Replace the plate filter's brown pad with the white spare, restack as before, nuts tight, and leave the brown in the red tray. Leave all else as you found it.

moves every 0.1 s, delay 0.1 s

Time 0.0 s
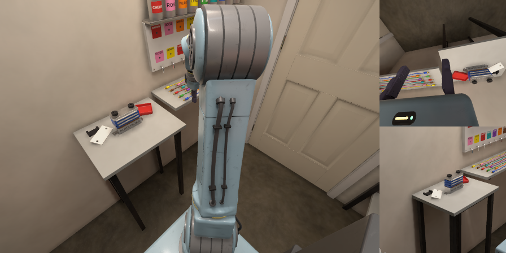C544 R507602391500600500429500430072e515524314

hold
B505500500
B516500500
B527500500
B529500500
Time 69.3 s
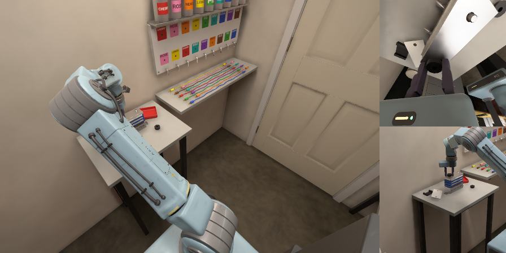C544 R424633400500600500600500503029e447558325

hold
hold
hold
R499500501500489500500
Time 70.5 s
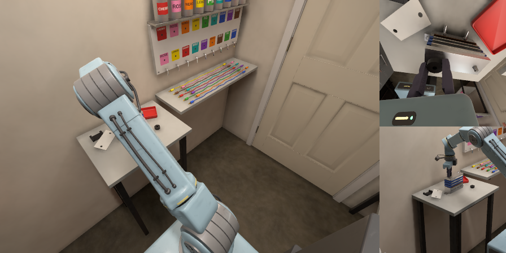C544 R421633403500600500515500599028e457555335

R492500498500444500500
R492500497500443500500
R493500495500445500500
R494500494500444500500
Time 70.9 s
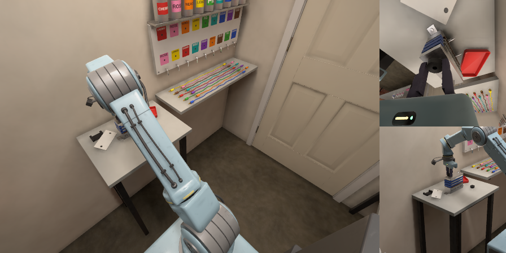C544 R418633402501600500436500577028e462554339

R496500493499444500500
R497500493499444500500
R498500492499444500500
R500500492499445500500
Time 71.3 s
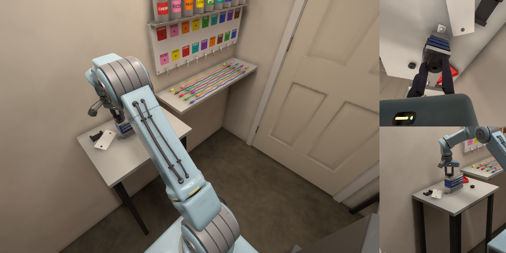C544 R417633400500600500400500504028e467553342

R502500493500444500500
R503500493500444500500
R504500494499445500500
R505500495500444500500
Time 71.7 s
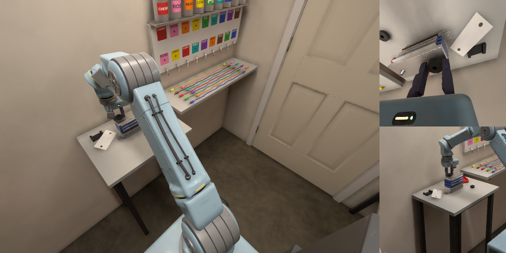C544 R418633397500600500431500427028e473551344

R506500497500444500500e518499510
R506500498499445500500
R506500500500447500500
R506500501500448500500
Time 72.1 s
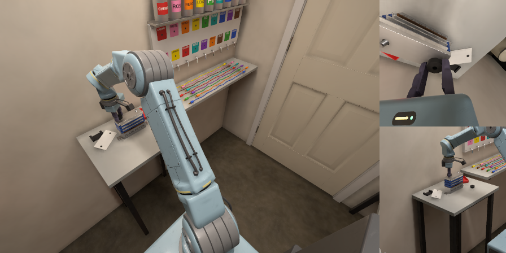C544 R420632396500600500508500400028e480550348

R506500502500447500500
R505500503500447500500
R504500505499448500500
R503500505499449500500
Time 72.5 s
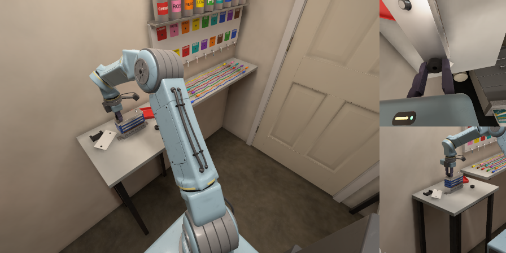C544 R423632397501600500577500437028e485552352

R502500506500449501500
R501500506500450501500
R500500506500451500500
R499500506500450500500e507511513
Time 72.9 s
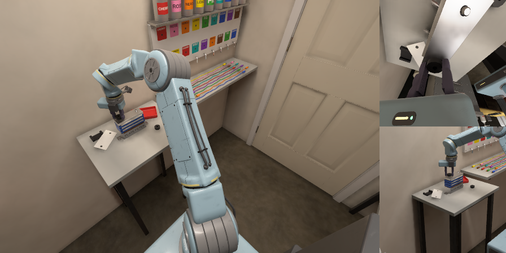C544 R424632400500600500600500508028e488555357

R498498504500463500500e508511512
R499496502500483500500e506507508
R500495500
R500498500
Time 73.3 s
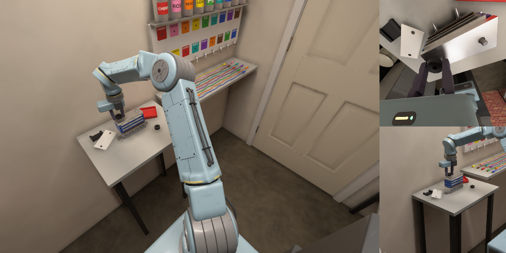C544 R423631402500600500587500550028e491558360

hold
hold
R500491500500501500500
R500484497500504500500
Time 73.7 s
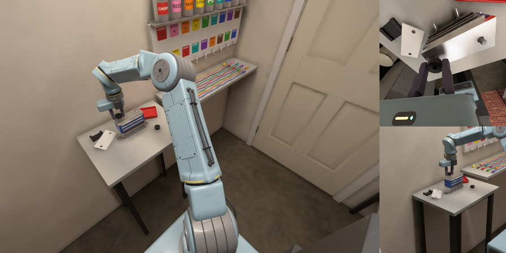C544 R423630402500600500587500549028e491557360

R502489484500516500500
R503502471500529500500
R503512463500538500500e495475473
R503518459500543500500e482471462
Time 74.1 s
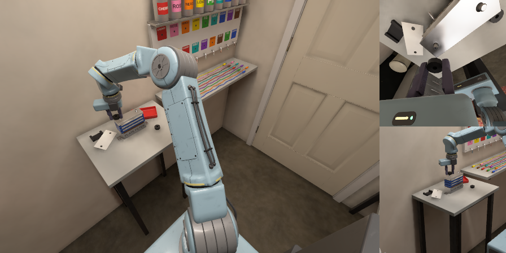C544 R424629390500600500599500512028e490549352

R503528461500541500500e476478464
R504544467500536500500e477493480
R503553477500526500500e480507498
R502551487500514500500e482515509
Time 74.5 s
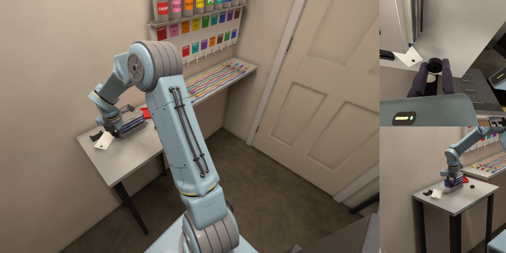C544 R426647377500600500592500461028e481545343

R501541494500506500500
R500526499
R500513500
R500505500
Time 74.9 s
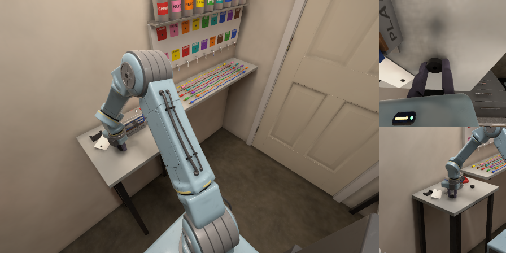C544 R426660375501600500590500456028e476551346

hold
hold
R500501500500500500540
hold
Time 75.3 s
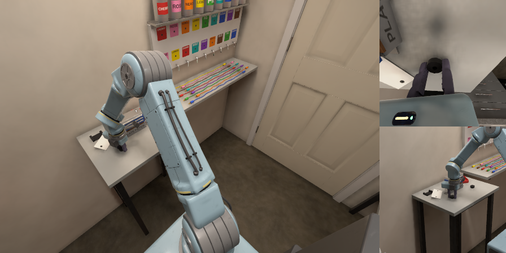C544 R426660375500600500590500456031e476550346

hold
hold
hold
hold
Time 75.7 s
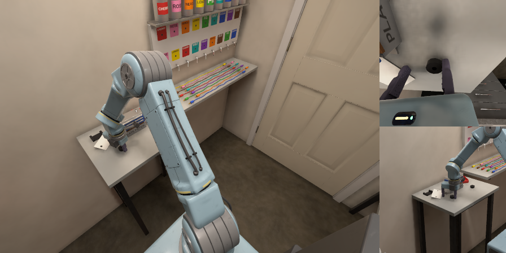C544 R426660375500600500590500456068e476551346

R501496500
R502489499
R503476499
R502459501500501500500
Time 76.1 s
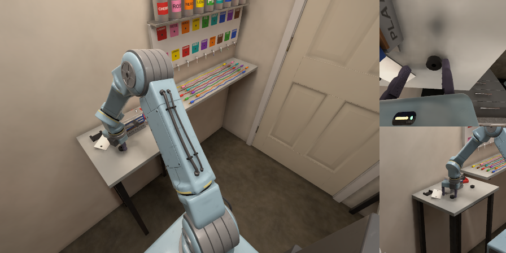C544 R427654375500600500590500456068e479547344

R502448506500503500500
R503443514500505500500
R506454525499509500500
R510470539499514500500
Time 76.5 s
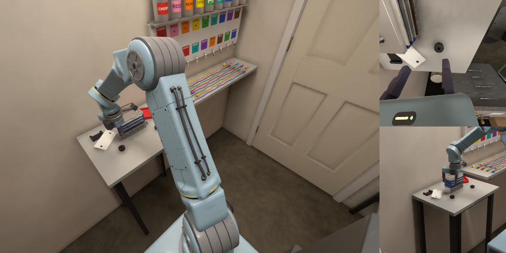C544 R429632381500600500586500448068e486540339

R512487547500516500500
R512498546500516500500
R510506535500513500500
R505515519500507499500
